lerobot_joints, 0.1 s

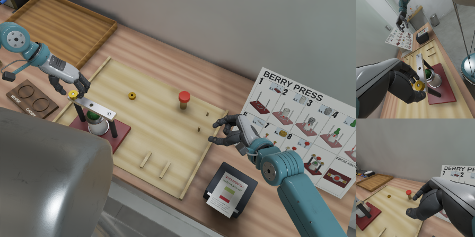R joints 53 54 -68 107 77 -28 48, 468 -101 225, -15 73 -67, 98 19 0, 15, tips 15 25 125, 15 68 126, 7 44 74. L joints 69 79 -86 106 109 -47 -52, 391 328 183, 0 1 -100, -42 91 1, 34, tips 15 -22 124, 21 -71 125, 4 -71 126. Torso joints 446. Camera 50 -179 960, 47 21 -86, 49 -87 5
{"right_j1.pos": 52.5, "right_j2.pos": 53.6, "right_j3.pos": -68.0, "right_j4.pos": 106.6, "right_j5.pos": 76.8, "right_j6.pos": -28.4, "right_j7.pos": 48.0, "right_grip.pos": 16, "right_thumb_x.pos": 15.0, "right_thumb_y.pos": 25.4, "right_thumb_z.pos": 124.8, "right_index_x.pos": 15.3, "right_index_y.pos": 68.1, "right_index_z.pos": 125.8, "right_middle_x.pos": 6.5, "right_middle_y.pos": 43.7, "right_middle_z.pos": 74.1, "left_j1.pos": 69.0, "left_j2.pos": 78.5, "left_j3.pos": -85.9, "left_j4.pos": 106.1, "left_j5.pos": 109.0, "left_j6.pos": -46.5, "left_j7.pos": -51.6, "left_grip.pos": 36, "left_thumb_x.pos": 15.2, "left_thumb_y.pos": -22.0, "left_thumb_z.pos": 124.5, "left_index_x.pos": 21.3, "left_index_y.pos": -71.1, "left_index_z.pos": 125.2, "left_middle_x.pos": 3.6, "left_middle_y.pos": -71.2, "left_middle_z.pos": 125.6, "t1.pos": 446.4}

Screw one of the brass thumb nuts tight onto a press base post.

{"right_j1.pos": 52.5, "right_j2.pos": 53.5, "right_j3.pos": -68.0, "right_j4.pos": 106.5, "right_j5.pos": 76.7, "right_j6.pos": -28.5, "right_j7.pos": 48.0, "right_grip.pos": 16, "right_thumb_x.pos": 14.9, "right_thumb_y.pos": 25.6, "right_thumb_z.pos": 124.8, "right_index_x.pos": 15.1, "right_index_y.pos": 68.1, "right_index_z.pos": 125.8, "right_middle_x.pos": 5.7, "right_middle_y.pos": 43.9, "right_middle_z.pos": 74.4, "left_j1.pos": 68.3, "left_j2.pos": 82.5, "left_j3.pos": -87.6, "left_j4.pos": 114.6, "left_j5.pos": 90.2, "left_j6.pos": -36.5, "left_j7.pos": -19.4, "left_grip.pos": 35, "left_thumb_x.pos": 15.5, "left_thumb_y.pos": -21.9, "left_thumb_z.pos": 124.4, "left_index_x.pos": 21.2, "left_index_y.pos": -70.6, "left_index_z.pos": 125.2, "left_middle_x.pos": 3.6, "left_middle_y.pos": -71.4, "left_middle_z.pos": 125.6, "t1.pos": 446.4}
